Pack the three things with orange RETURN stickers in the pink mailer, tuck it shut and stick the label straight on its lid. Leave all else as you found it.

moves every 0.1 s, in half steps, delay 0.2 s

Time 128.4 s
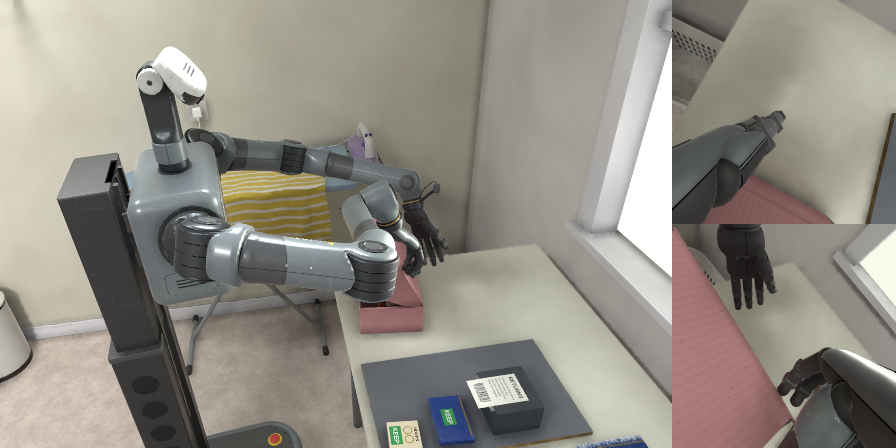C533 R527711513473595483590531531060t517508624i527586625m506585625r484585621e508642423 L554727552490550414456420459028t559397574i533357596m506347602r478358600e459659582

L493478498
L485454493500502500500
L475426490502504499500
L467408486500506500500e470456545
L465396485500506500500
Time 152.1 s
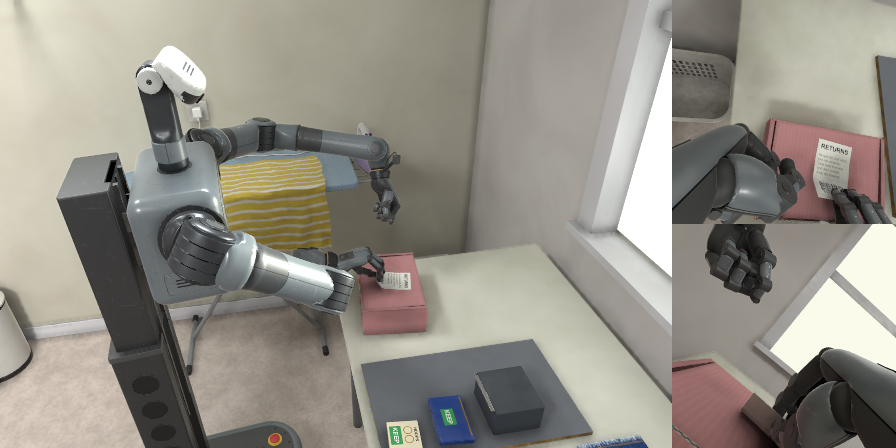C533 R517735540564576507576436510000t517540623i524554624m506550624r488546621e487677455 L523711572462552424441423476000t538437602i525458565m506460565r487463559e437649602

R528478494
R528480494
R526480495
R526480497e518480491
R526480497
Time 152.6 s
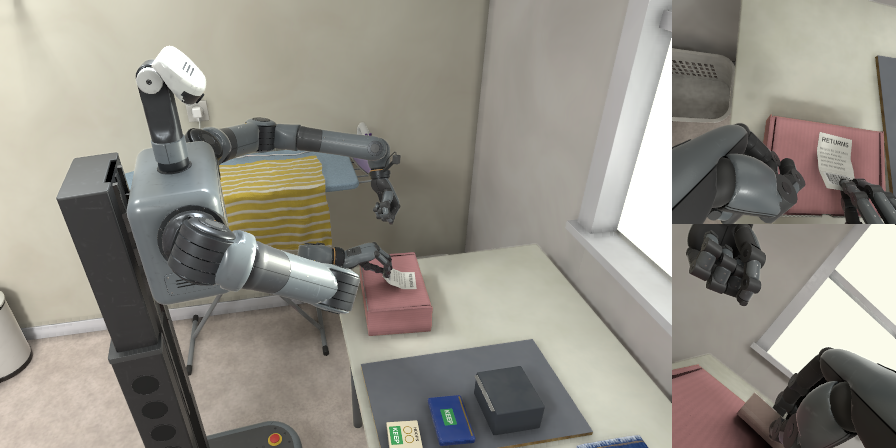C533 R523730539564577507576436509000t517540623i524553624m506551624r488546621e490675452 L523711572462552424441423476000t538437602i525458565m506460565r487463559e437649602

R525480497
R523480498
R521478499
R521474499
R519474499
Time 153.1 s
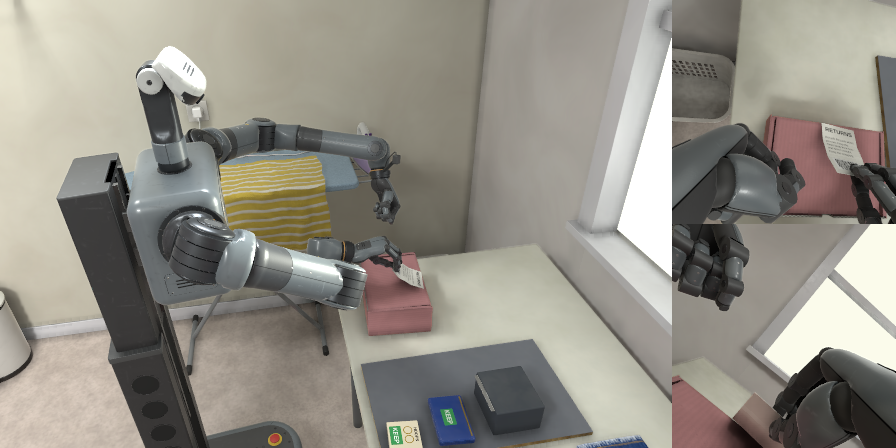C533 R530725538564577507576436510000t517540623i524553624m506551624r488546621e494671450 L523711572462552424441423476000t538437602i525458565m506460565r487463559e437649602

R517474500
R515472499
R509470501e512478493
R503470501t500510496m500497498
R498470501
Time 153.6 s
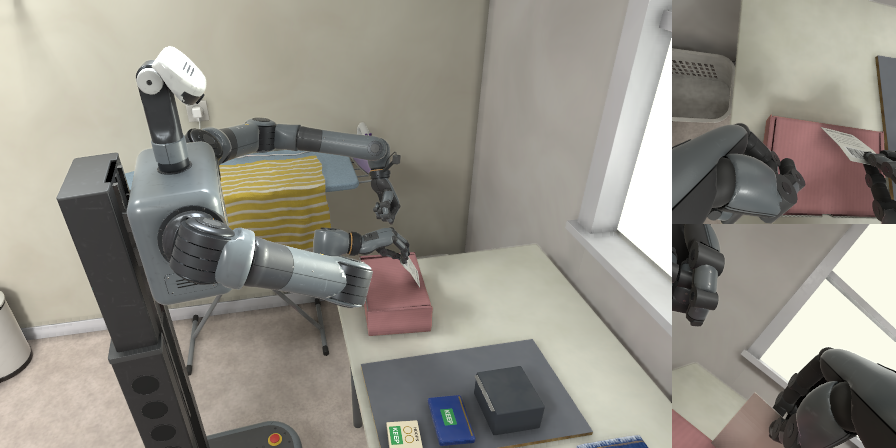C533 R534718538564577507576436509000t517540623i524553624m506551624r488546621e497667448 L523711572462552424441423476000t538437602i525458565m506460565r487463559e437649602

R496474501
R498484501
R498494501
hold
hold
